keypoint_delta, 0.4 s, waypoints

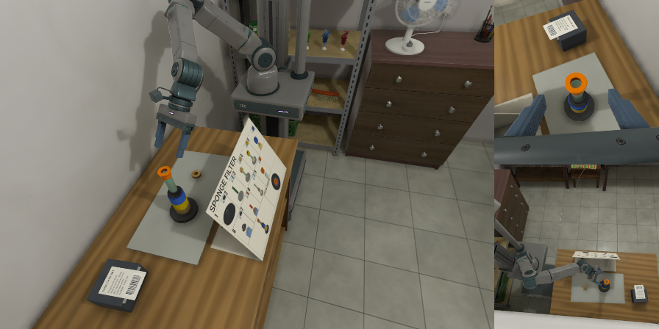R -282 528 546, -37 75 -55, -84 -2 54, 80. Base. Camera 824, -7 75 66, 100 9 0

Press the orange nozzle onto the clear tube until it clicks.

R522481533500502502500502502 B500500500
